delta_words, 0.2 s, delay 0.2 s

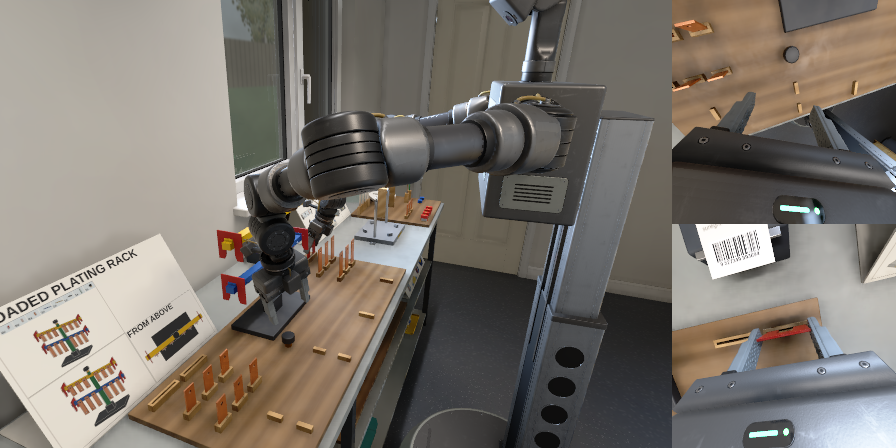R -84 586 1313, -36 92 15, 37 0 93, 63. L -97 478 743, 10 96 25, 72 -24 65, 76. Base. Camera 654, 0 36 93, 100 -1 0

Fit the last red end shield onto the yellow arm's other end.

R up 15 tipaway 0 close 10 L right 0 B500500500
